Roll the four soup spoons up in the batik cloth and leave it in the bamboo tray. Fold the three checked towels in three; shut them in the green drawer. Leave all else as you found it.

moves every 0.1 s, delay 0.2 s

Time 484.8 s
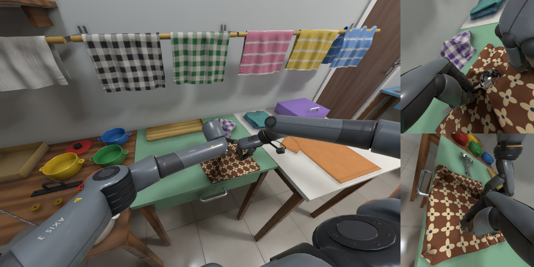C540 R556630359497600501403496523000t516543624i524551625m506547625r486543556e615543285 L522630374500600500479500402003t516466624i524449625m506444625r487459567e449577289 E483540

Lt503475491i499509496m500511495r500500497
R500503500 Li499508496r500500497
Lt504479492m500506497r500500497
Lr500500497
R500504500 Lr500500497
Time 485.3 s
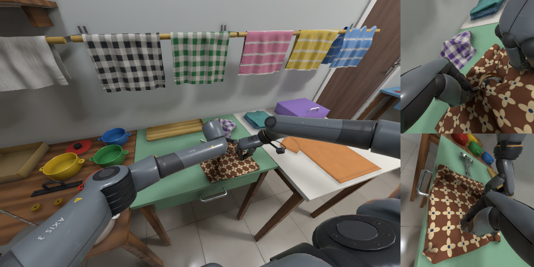C540 R556630359497600501403496523000t516543624i524551625m506547625r486543556e615543285 L522630374500600500479500402000t515461623i524452624m506452622r487459562e449577290 E483540

Lm500506497
Lr500499498
Li499509496r500499498
hold
Lr500499499
L500499501t504479492m500507497
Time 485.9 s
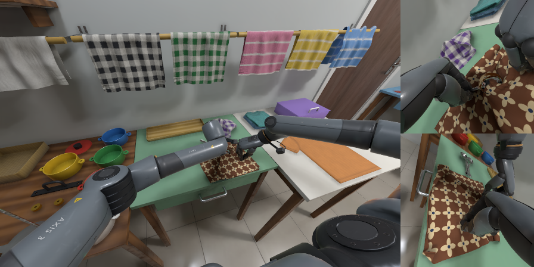C540 R556630360497600501403496523000t516543624i524551625m506547625r486543556e615543285 L522630374500600500479500402000t515461623i524452624m506452623r487459558e449577290 E483540

L499498502
L498497503m500507496
L498496503
L498496503
L498496503
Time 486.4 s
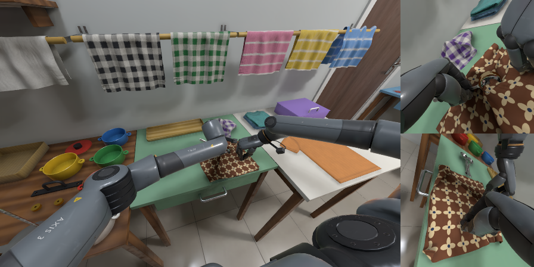C540 R556630360497600501403496523000t516543624i524551625m506547625r486543556e615543285 L522629375500600500479500402000t516459623i524451624m506452623r486458557e449576290 E483540

L497495503
L497495503
L497496503
L497496504
L497495504
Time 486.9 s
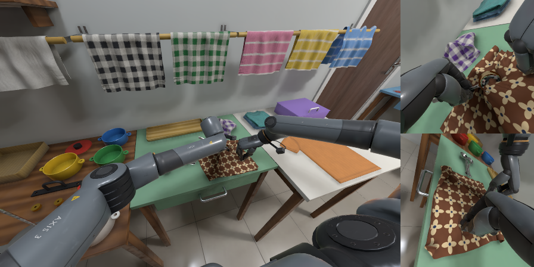C540 R556630360497600501403496523000t516543624i524551625m506547624r486543556e615543285 L521627376500600500479500402000t516459623i524451625m506452623r486458557e449575290 E483540

L497495503
L497496503
L497496504
L496496504
L496496504
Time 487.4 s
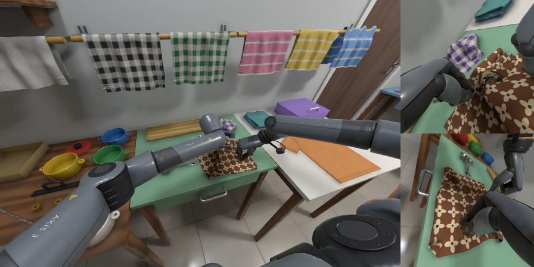C540 R556630360497600502403496523000t516543624i524552625m506547624r486543556e615543285 L519624377500600500479500402000t516459623i524451625m506452623r486458557e448574291 E483540

L497496504
L497496504
L497496503
L497497503
L498498502
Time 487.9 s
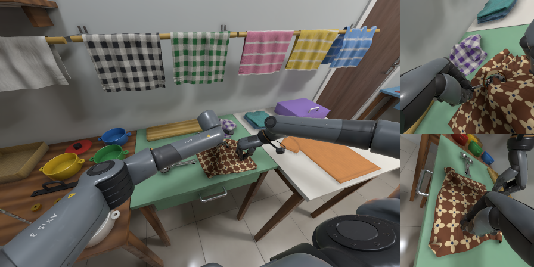C540 R556630360496600502403496523000t517544624i524552625m506547624r486543556e615543285 L518622379500600500479500402000t516459623i524451625m506453623r486458557e448573291 E483540

L498498502
hold
hold
hold
hold
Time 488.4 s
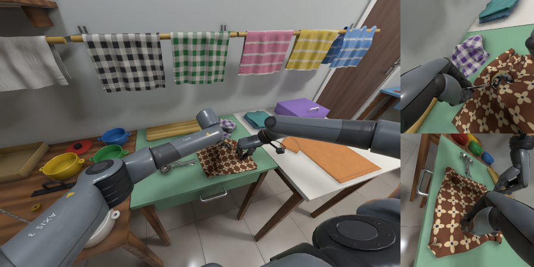C540 R556630360496600502403496523000t517544624i524552625m506547624r486543556e615543285 L517621380500600500479500402000t516459623i524450625m506453623r486458557e448572291 E483540

hold
L501501500
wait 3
L501502500
L502505498
L502508496
L503510495
L503511495
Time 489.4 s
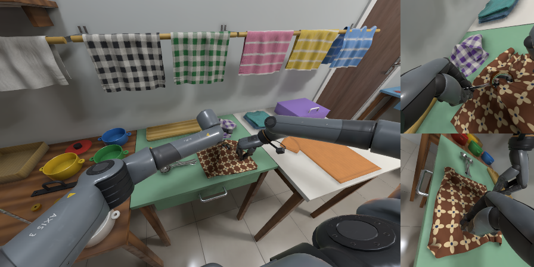C540 R556630360497600502403496523000t517544624i524552625m506547624r486543556e615543285 L517622379500600500479500402000t516459623i524450625m506453623r486458557e448573291 E483540

L503511495
L503511495
L503510495
L502508497t503487495i499507497m500504498
L501505498t502492497i500505498m500501499
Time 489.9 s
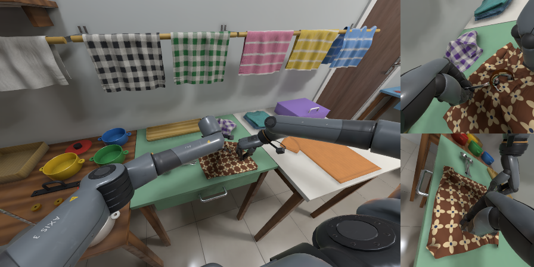C540 R556630360497600502403496523000t517544624i524552625m506547624r486543556e615543285 L519628376500600500479500402000t516459623i524451625m506453623r486458557e448576290 E483540

L500503499
Lm500502499
hold
Lt502491497
hold
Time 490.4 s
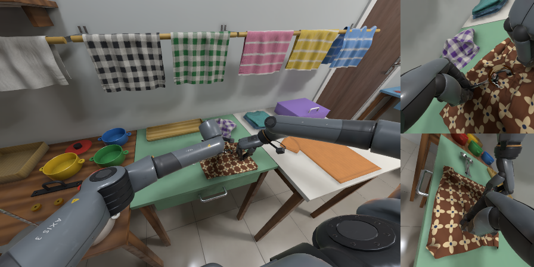C540 R556630360497600502403496523000t517544624i524552625m506547624r486543556e615543285 L519630375500600500479500402000t516459623i524450625m506451623r486458557e448578289 E483540

Lt501496499i500501500m500498500r500500502
Lt501506500i501490501m500489501r500502506
Lt501513501i501485501m500486501r500502507
Li501487500m500486501r500501506
Li501492499r500500505
Lt500503500
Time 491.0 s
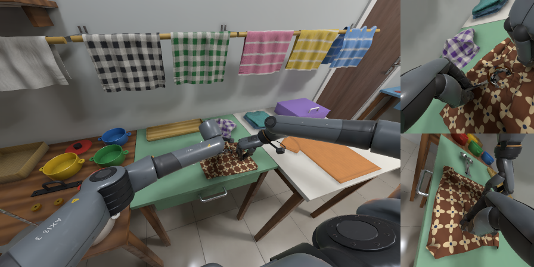C540 R556630360497600502403496523000t517544624i524552625m506547624r486543556e615543285 L519630375500600500479500402006t517464623i524442626m506442624r487460562e448577289 E483540

hold
hold
hold
hold
hold
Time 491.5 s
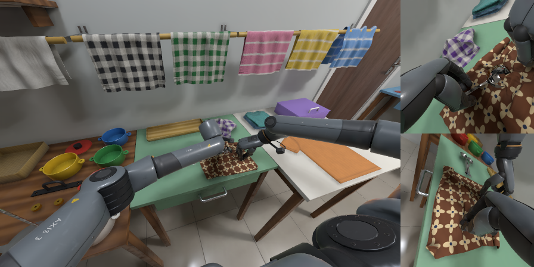C540 R556630360497600502403496523000t517544624i524552625m506547624r486543556e615543285 L519630375500600500479500402022t517472624i525434625m506434625r487460567e448577289 E483540

hold
hold
L500498501
L500495501
hold
L501499500
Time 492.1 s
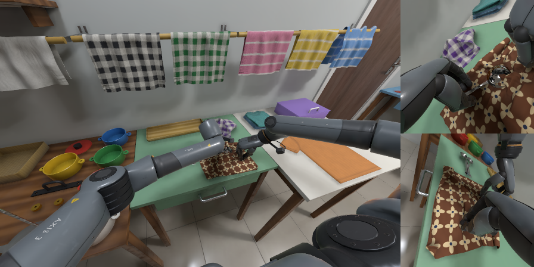C540 R556630360497600502403496523000t517544624i524552625m506547624r486543556e615543285 L519629375500600500479500402022t517472624i525434625m506434625r487459567e448577289 E483540

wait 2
L500501500
L500502500t500496500i500503500m500503500
Lt500494500i500505500m500505500
Lt500494500i500505500m500505500
Lt500495500i500505500m500505500
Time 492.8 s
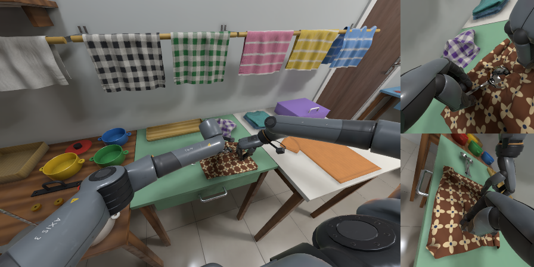C540 R556630360497600502403496523000t517544624i524552625m506547624r486543556e615543285 L519629375500600500479500402019t517470624i525435625m506435625r487459567e448577289 E483540

Lt500495500i500505500m500505500
Lt500495500i500505500m500505500
Lt500495500i499506500m500505500
Lt500500499i499506500m500501500
Lt501493498i500503499m500503498
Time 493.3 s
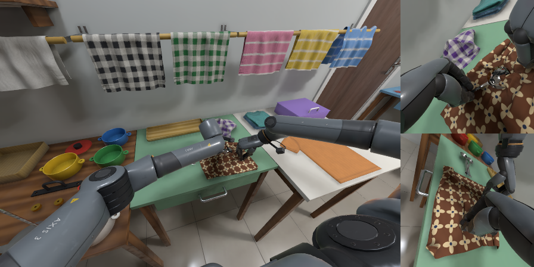C540 R556630360497600502403496523000t516544624i524552625m506547624r486543556e615543285 L519629375500600500479500402004t517463624i524443625m506443625r487459567e448577289 E483540

Lt501491497m500503498r500500498
Li500502499m500504499
Li500503499m500503499r500500498
Lr500500498
R500504499
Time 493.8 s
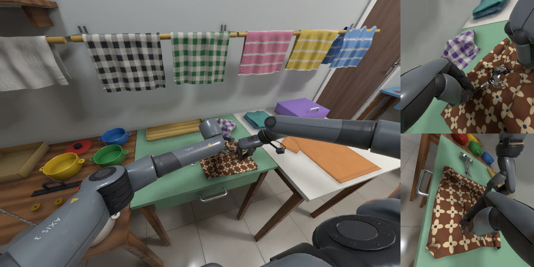C540 R556630360497600502403496523000t516544624i524552625m506547624r486543556e615543286 L519629375500600500479500402000t517458623i524446625m506445624r487459565e448577290 E483540

hold
hold
hold
L500501500i500502499
L499499500t500499500i500501499m500500499r500500501
L495500501500497500500t500508501i501494500m500494501r500500502
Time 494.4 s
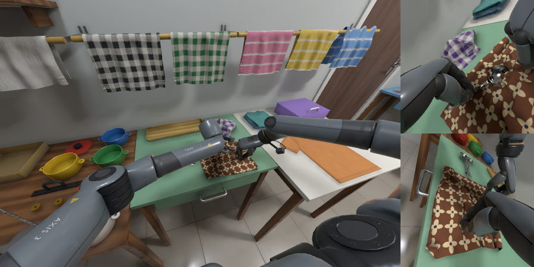C540 R556630360497600502403496523000t516544624i524552625m506547624r486543556e615543285 L519629375500600500479500402000t517457622i524446625m506446624r487459564e448577290 E483540

L492501502500495500500t500515501i501488500m500488501r500500503
L494501502500496500500
hold
L500503500
L500505500e499499500
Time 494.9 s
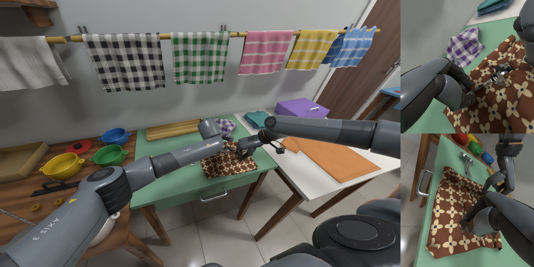C540 R556630360497600502403496523000t516544624i524552625m506547624r486543556e615543285 L517629376500600500484500401019t517471623i525435624m506435624r487460566e446578289 E483540

L500506501e500498500
L499504501
L500502500
hold
hold
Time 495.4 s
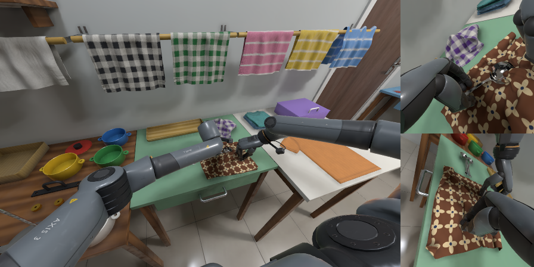C540 R556630360497600502403496523000t516544624i524552625m506547624r486543556e615543285 L517631375500600500484500401022t517472623i525434624m506434625r487459567e446578289 E483540

Lt500495500i500504500m500505500
hold
Li500504500m500505500
Lt500496500i500504500m500505500
Li500504500m500505500
Lt500497500i500505500m500505500
Lt500501500i500505500m500500499
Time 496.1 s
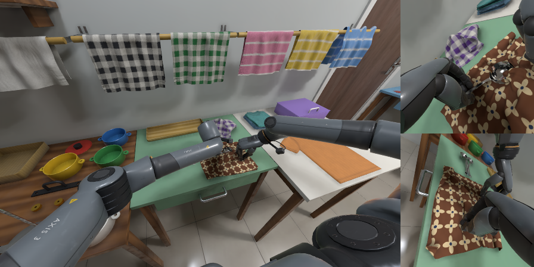C540 R556630360497600502403496523000t516544624i524552625m506547624r486543556e615543285 L517631375500600500484500401011t517467623i525439625m506440625r487459567e446578289 E483540

Li500505500
Li500505500
hold
Lt501492498i500503498m500503499r500500499
Lt501485496i500506497m500506498r500500497
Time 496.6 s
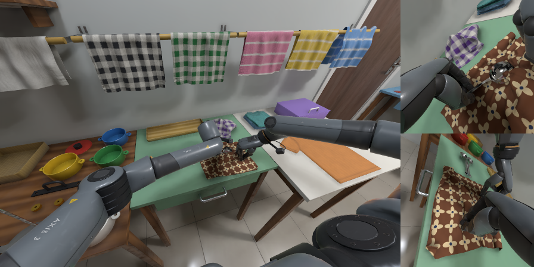C540 R556630360497600502403496523000t516544624i524552625m506547624r486543556e615543285 L517631375500600500484500401007t517467624i524445625m506442624r487459567e446578289 E483540

Lt502481494i499508496m500508497
Lr500500497
Lt502483494r500500497
Li499509497m500507497r500500497
Lr500500497
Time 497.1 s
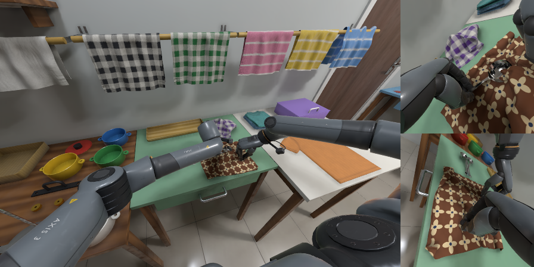C540 R556630360497600502403496523000t516544624i524552625m506547624r486543556e615543285 L517631375500600500484500401003t516464623i524446624m506444624r487459563e446578289 E483540

hold
Lt502483494m500508497r500499497
hold
hold
Lt502482494i499510496r500499499
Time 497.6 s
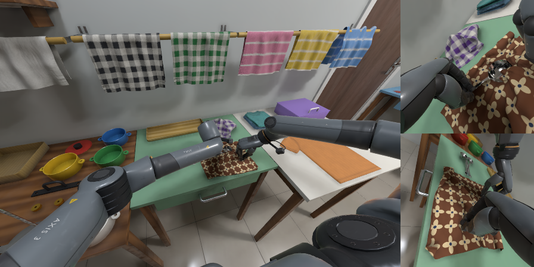C540 R556630360497600502403496523000t516544624i524552625m506547624r486543556e615543285 L517631375500600500484500401003t516464623i524446625m506444624r487459559e446578289 E483540

L498500501
L497499501
L495499501
L495499501
L495498502
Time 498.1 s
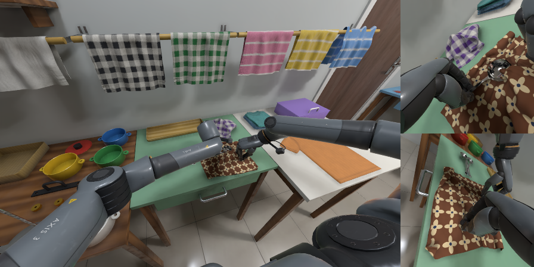C540 R556630360497600502403496523000t516544624i524552625m506547624r486543556e615543285 L516631376500600500484500401003t516464623i524446625m506444624r486458557e446578289 E483540

L495498502
L495498501
L495498501
L494498502
L494499502
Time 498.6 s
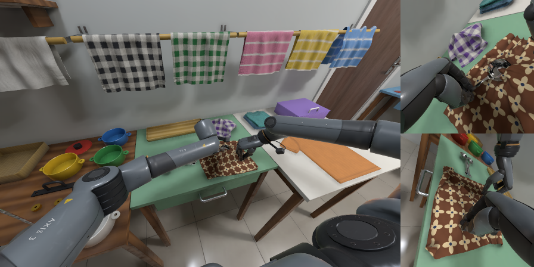C540 R556630360497600502403496523000t516544624i524552625m506547624r486543556e615543285 L513630376500600500484500401003t516464623i524446625m506444624r486458557e443577289 E483540

L495499501
L495499501
L494498502
L493498503
L493498502
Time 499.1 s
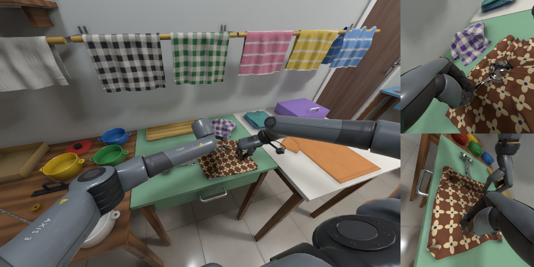C540 R556630360497600502403496523000t516544624i524552625m506547624r486543556e615543285 L510629377500600500484500401003t516464623i524446625m506444624r486458557e441577289 E483540

L494499502
L494499502
L493498503
L493498503
L494499502
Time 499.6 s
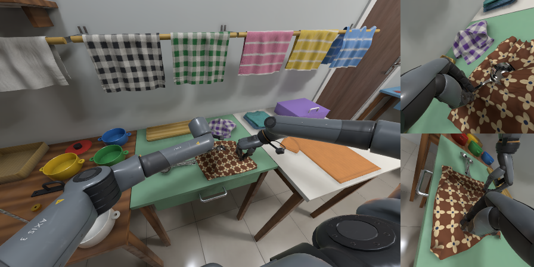C540 R556630360496600502403496523000t516544623i524552625m506547625r486543556e615544286 L508628377500600500484500401003t516464623i524446625m506444624r486458557e439577289 E483540

hold
L500500500i499508497m500504498
hold
Lt503488495
hold
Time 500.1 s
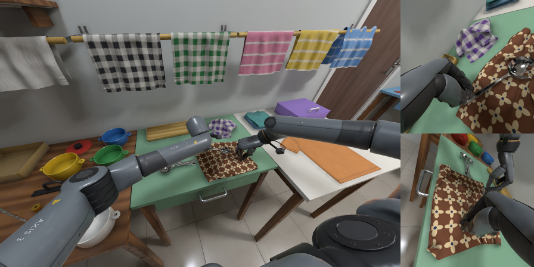C540 R556630360496600502403496523000t516544623i524552625m506547624r486543556e615544285 L505628378500600500484500401000t516458622i524449624m506449622r486458557e438577289 E483540

hold
R501501499 L503499499t503489496m500503499
R501498499 L506497498t502495498i500502498m500499500r500501503
R501492500500502500500 L510496496t501508501i501490501m500490502r500502507
R501486501500504500500 L513496495t500508502i501492501m500493502r500502508
R504484501500506500500t502512495i499491497m500496497r500499503 L513499495t500512502i501489501m500490502r500500506
R507485501500507500500t501505498i500496498m500501499r500499505 L511502496t500506501i500496500m500496501r500500503
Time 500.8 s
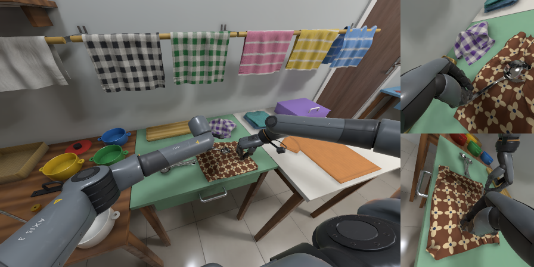C540 R556628359497600501403496525000t517544624i524552625m506547624r486543556e615542284 L509627376500600500484500401001t517461622i524444624m506443623r487459562e439577289 E483540

R509486503500508500500t500494500i501505499m500510500r500497507 L509504497t500508500i501493500m500493500
R510487504500509500500t500498500i500503500m500504500r500498507 L506504498i500496500
R510488504499509500500t500493500i501506500m500508501r500500506 L503504498
R510488504500508500500t500497500i500502500m500503500 L501504499
R510488506500508500500t500492500i501506499m500508500r500500501 L500504500
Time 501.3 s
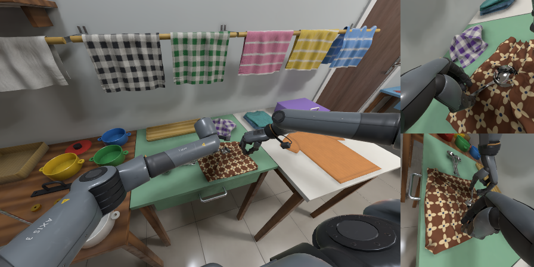C540 R561620360497600502408496539000t517540624i524555625m506553624r487540565e616536280 L513628375500600500484500401022t516473623i525434625m506434624r487460566e442577289 E483540

R510488506500508500500t500497500i500501500m500502500 L500504500
R509490507500507500500t500493500i501506500m500506500 L500504500
R507492507500506500500t500497500i500503500m500503500 L500504500
R506494506500504500500t500496500i500505500m500505500 L500503500
R504495504500503500500 L500502500
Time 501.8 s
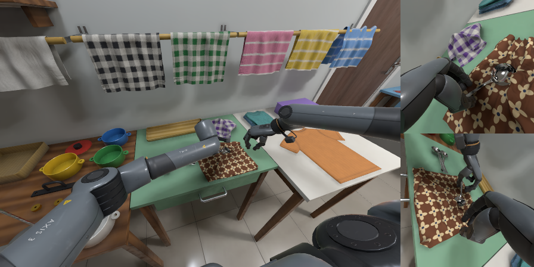C540 R566614364496600502415496552013t517532623i525561625m506561624r487540567e616532277 L514630375500600500484500401024t516473623i525433625m506433624r487460566e443578289 E483540

Rt500498500
R501499500
hold
hold
hold
hold
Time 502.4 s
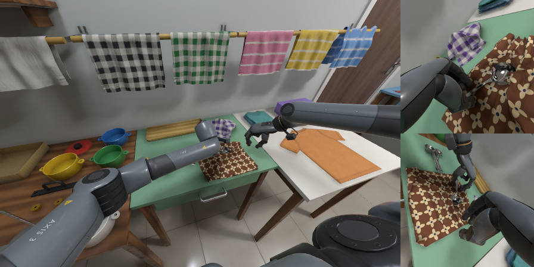C540 R568612365496600502417496555020t516529623i525565625m506565624r487540567e616531276 L514631375500600500484500401024t516473623i525433625m506433624r487460566e443579289 E483540

hold
L498499499
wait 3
Lt500498500i500503500m500502500
Lt500496500i499506500m500505500
L500500500t500496500
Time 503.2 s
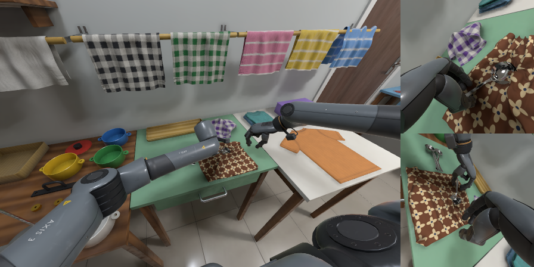C540 R568612365496600502417496555020t516529623i525565625m506565624r487540567e616531276 L513631375500600500484500401024t516473623i525434625m506433624r487460566e443579289 E483540

Lt500496500i499506499m500505500
Lt500497500i499506499m500505500
Lt500497500i500505500m500505500
Lt500497500i500504500m500505500
Lt500496500i500504500m500505500
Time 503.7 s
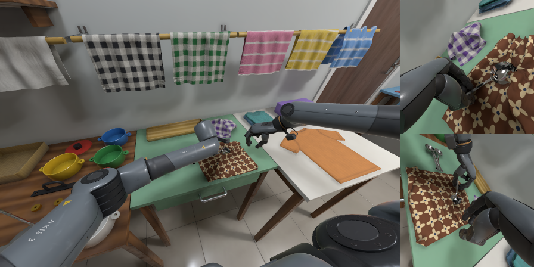C540 R567612365496600502417496555020t516529623i525565625m506565624r487540567e616531276 L513631375500600500484500401009t517468623i524443624m506441624r487460566e443579289 E483540

Lt501500500i500501500m500501500
Lt501494498i500502499m500502498r500500499
Lt502488496i500505498m500504497r500500497
Lt501485495i500506497m500506497
Lr500500497
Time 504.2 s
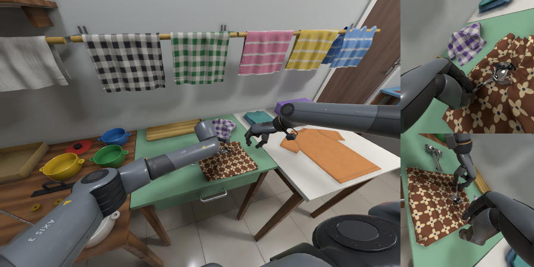C540 R567612365496600502417496555020t516529623i525565625m506565624r487540567e616531276 L513631375500600500484500401004t517466623i524446624m506444624r487460566e443579289 E483540

Lt501488497i499507498r500500497
Lt502496499i500504499m500503499r500500497
Li500502499m500501499r500500497
Lt501498499i500503499m500502499r500499498
Lt501500500m500501500
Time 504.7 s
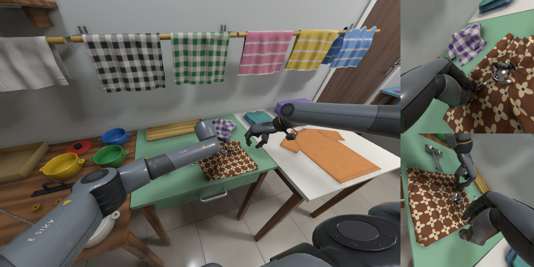C540 R568612365496600502417496555020t516529623i525565625m506565624r487540567e616531276 L513630375500600500484500401000t516460621i524447624m506447623r487460561e443579289 E483540

Lr500499501
hold
Lr500500502
hold
L500500500
hold
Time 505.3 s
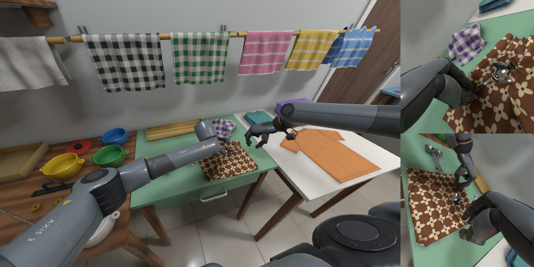C540 R567612365496600502417496555020t516529623i525565625m506565624r487540567e616531276 L513630375500600500484500401000t517460622i524447624m506448623r487458561e443579289 E483540

hold
hold
L500500500
hold
hold
hold
